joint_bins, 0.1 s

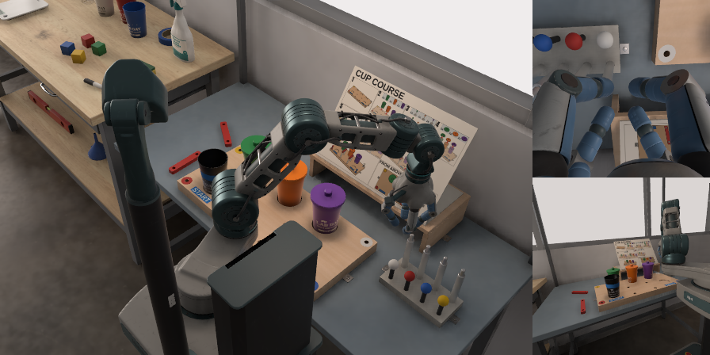R joints 68 60 30 81 0 70 -80, -147 -503 149, 0 0 -100, 68 -74 0, 32, tips 0 -25 157, 25 0 157, 0 26 158, -25 0 157. Torso joints 593. Base. Camera -644 438 1226, 55 -49 -68, -67 -74 0

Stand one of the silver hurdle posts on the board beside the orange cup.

131 127 131 126 128 127 125 50 128 128 128 128 128 128 128 128 128 128 128 128 128 128 128 128
